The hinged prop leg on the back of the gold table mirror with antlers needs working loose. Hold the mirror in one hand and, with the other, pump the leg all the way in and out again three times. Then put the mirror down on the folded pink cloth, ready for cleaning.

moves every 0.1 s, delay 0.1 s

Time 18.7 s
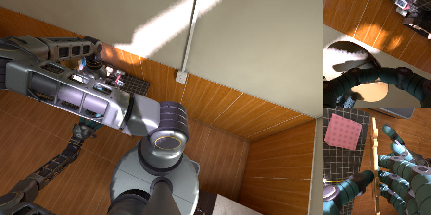C568 R397746365483592464489462408001t500478731i537509733m500508734r463508734e398591314 L381778353532504595415545527000t500518707i537355721m500492710r463355721e357678209

L508469466
L509472476
L507481487
L504492497
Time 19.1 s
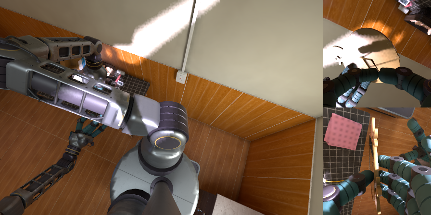C568 R397746365483592464489462408001t500478731i537508733m500508734r463508734e398591315 L384767340531505595414545525000t500518707i537355721m500492710r463355721e352667197

R500499499 L499507509
L494519519
L494526531
L496527539
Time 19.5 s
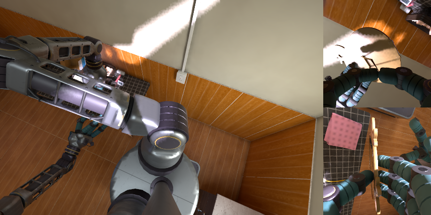C568 R397746365483592465489462408001t500478731i537509733m500508734r463508734e398591315 L382771344533504594415545528000t500517707i537355721m500491710r463355721e355674206

R501498498 L501520540
Rt500521491i500487494 L504512535
L505505522
R499499498
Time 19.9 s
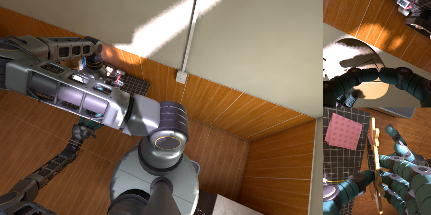C569 R397746365483592465489463408001t500479730i537509733m500508734r463508734e398591314 L382780358535502594416545530000t500518707i537355721m500491710r463355721e360683218

L500494489
L498488474
R499499498 L499479463
L503472460
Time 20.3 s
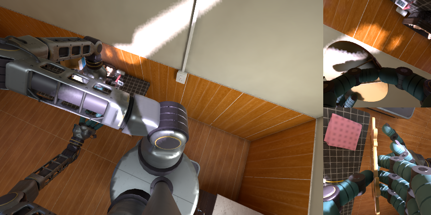C568 R397746365483592464489462408001t500478731i537508733m500508734r463508734e398591314 L382778353532504595415545527000t500518707i537355721m500492710r463355721e357678209

L508469466
R500499498 L510472476
L507482488
L504491496
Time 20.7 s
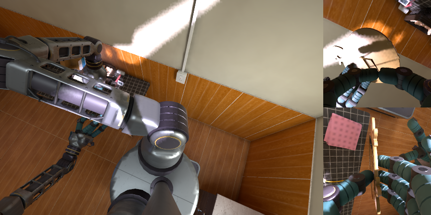C568 R397746365483592464489462408001t500478731i537508733m500508734r463508734e398591315 L384767340531505595414545525000t500518707i537355721m500491710r463355721e352667197

R500499499
hold
hold
Lt500499500m500502499
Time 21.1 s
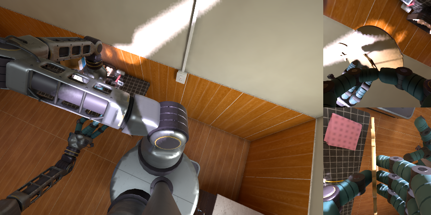C568 R397746365483592464490462408001t500478731i537507733m500508734r463508734e398591315 L384766339532504595415545527000t500518707i537355721m500491710r463355721e352667198

L502498501t500500501m500501500
Lt500501500m500499500
Lt500502500m500498500
R499499498 Lt500503500m500497500
Lt500503500m500496500
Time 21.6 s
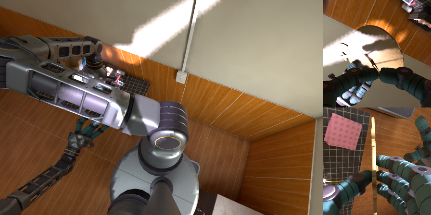C568 R397746365483592464490462408001t500478731i537507733m500508734r463508734e398591315 L385766339533504594415545528001t500520707i537355721m500490710r463355721e352667198

Lt500510500i500492495m500488500r500492495
Lt500512501i500487490m500488500r500487490
Lt500512502i500486489r500486489
Lt500509502i500489491r500489491
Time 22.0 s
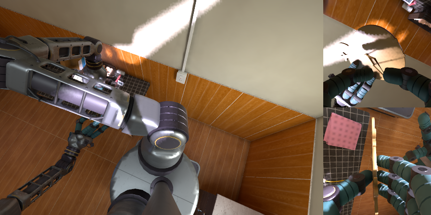C568 R397746365483592464489462408001t500478731i537508733m500508734r463508734e398591315 L385766339533504594415545528024t500530707i537344713m500478710r463344713e352667198

Lt500500501i500493494r500493494
Lt500495500i500496497r500496497
Lt500493500i500498498r500498498
hold
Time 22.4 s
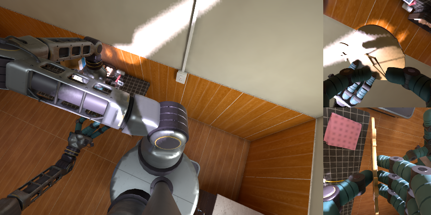C568 R397746365483592464489462408001t500478731i537508733m500508734r463508734e398591315 L385766339533504594415545528024t500529708i537335706m500477710r463335706e352668199

L500498498t500501500m500495501
L499498496t500503500i500495496r500495496
L498498493m500496500
L497498490i500495496r500495496
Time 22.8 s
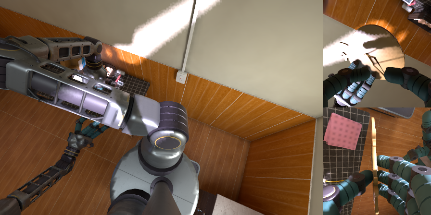C568 R397746365483592464490462408001t500478731i537508733m500508734r463508734e398591315 L384766338533504594415545528029t500530708i537337707m500473711r463337707e352667198

L497498489i500499499r500499499
L497498489
R500500501501501499500 L497498489
R499504503502503496500 L496498488i500498498r500498498
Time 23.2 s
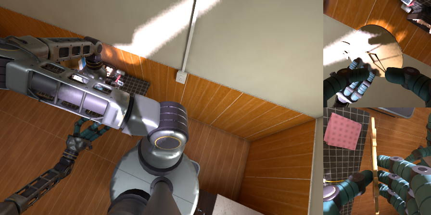C568 R397747365483592465489463408001t500478731i537508733m500508734r463508734e397591314 L383766334533504594415545528030t500531708i537338709m500472710r463338709e352666195

R497509504503506492500 L496498488
R497514505504508489500 L496498488
R496517506505509487500e485529476 L497498489
R497519506506510487500e485533474 L497498490
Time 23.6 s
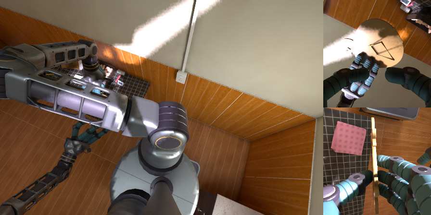C568 R396752367492595469476468408001t500478731i537508733m500508734r463508734e395596310 L381766330533504594415545528030t500531708i537338709m500472710r463338709e352665193

R498520505506510486500 L498498492
R499522505506510486500 L498498493
R499522505506510487500
R500522504507510487500 L500498498
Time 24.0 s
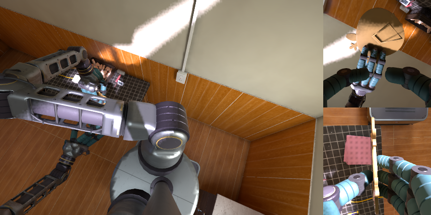C568 R395763370510597478455484412001t500478731i537508733m500508734r463508734e388613299 L380765326533504594415545528030t500531708i537338709m500472710r463338709e352664191

R501522504507510487500
R501522503506510487500
R502523503506510487500
R502523503506510487500e498546493 Le501503503
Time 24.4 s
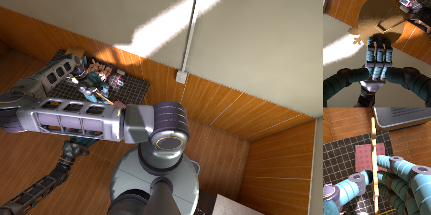C568 R396773372527595483441502419001t500478731i537508733m500508734r463508734e386630294 L380765326533504594415545528030t500531708i537338709m500472710r463338709e352664191

R502522503506510487500
R501521503505510487500
R501520502505509488500
R501518502505509489500
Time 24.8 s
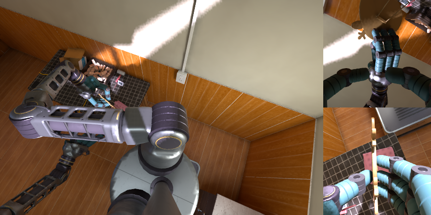C568 R397782373544589485432522430001t500478731i537508733m500508734r463508734e387648294 L380766326533504594415545528030t500531708i537338709m500472710r463338709e352664191

R501514501504508491500
R501510501503506493500
R501506501502503496500
hold
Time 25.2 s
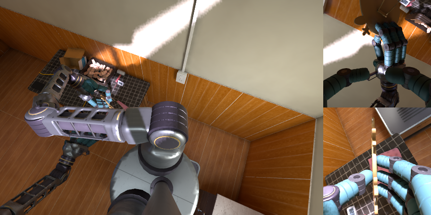C568 R397788374553583485430534437001t500478731i537508733m500508734r463508734e389658298 L380766326533504594415545528030t500531708i537338709m500472710r463338709e352664191

hold
hold
hold
R500498500
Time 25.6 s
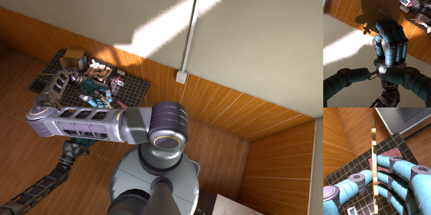C568 R397788374553584485429533437001t500478731i537508733m500508734r463508734e389658298 L380766326533504594415545528030t500531708i537338709m500472710r463338709e352664191

hold
R500498501
hold
hold
hold
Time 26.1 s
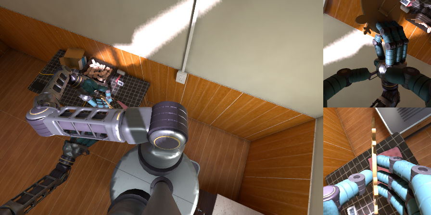C568 R397788374552584485429533437001t500478731i537508733m500508734r463508734e389658298 L380766326533504594415545528030t500531708i537338709m500472710r463338709e352664191

R500505500501501499500
R500513499e503508509
R500521499501500499500e503509515
R500524500501500500500
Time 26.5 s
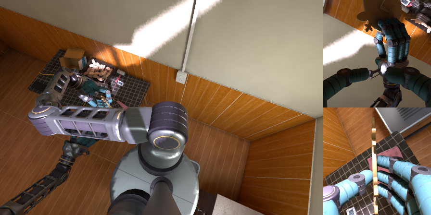C568 R397793374554583486429535438001t500478731i537508733m500508734r463508734e389660301 L380765326533504594415545528030t500531708i537338709m500472710r463338709e352664191

R500520500
R501515500
R500509500
R501507499
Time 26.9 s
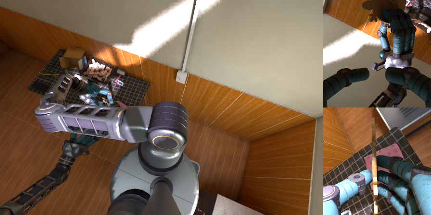C568 R396801374554583486429535439001t500478731i537508733m500508734r463508734e391664304 L380765326533504594415545528030t500531708i537338709m500472710r463338709e352663191

hold
R501501499t500522490i500490495m500488495
hold
hold
Rt500517493i500492496m500491496r500491496
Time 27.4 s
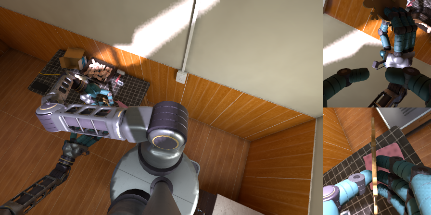C568 R396801374553583486429535439002t500478731i537508733m500508734r463508734e391665305 L380765326533504594415545528030t500531708i537338709m500472710r463338709e351664191

Rt500506498i500497499m500497499r500497499
Rt500499500i500501500m500501500r500501500
Rt500499500
Rt500499500i500502500m500502500r500502500
Rt500499500i500503500m500503500r500503500
Rt500495500i500508501m500508500r500508500
Rt500491500i500513501m500514500r500514500
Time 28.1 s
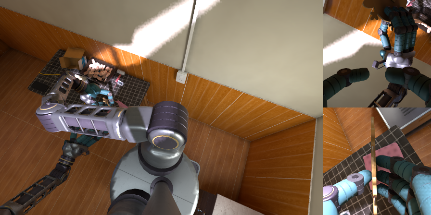C568 R396802374553583486429535439008t500474731i537510733m500510734r463511734e391665304 L380765326533504594415545528030t500531708i537338709m500472710r463338709e352664191

Rt500491500i500512501m500513500r500513500
Rt500496501i500509501
R500496500t500497501i500507501m500507501r500507501
R495487502t500493500i500511500m500510500r500510500
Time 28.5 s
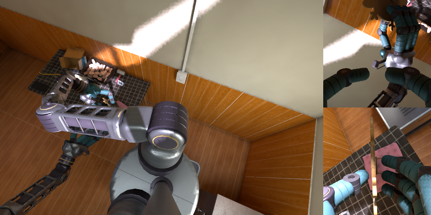C568 R396802374553584486429535439029t500466732i537523734m500524734r463524734e391665304 L380765326533504594415545528030t500531708i537338709m500472710r463338709e352664191

R488475503t500488500i500515500m500514500r500514500
R479462505t500486500i500516500m500515500r500515500
R473454507t500491500
R470450508t500497500
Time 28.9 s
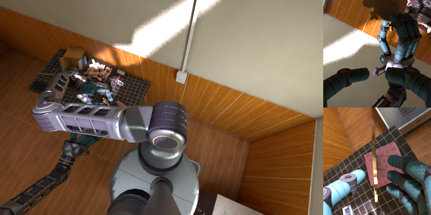C568 R390791376553584486429535439056t500454732i537540734m500539734r463539734e389657305 L380765326533504594415545528030t500531708i537338709m500472710r463338709e352664191

R471451509t500501500
R473454508m500501500
R477460507
R486474504
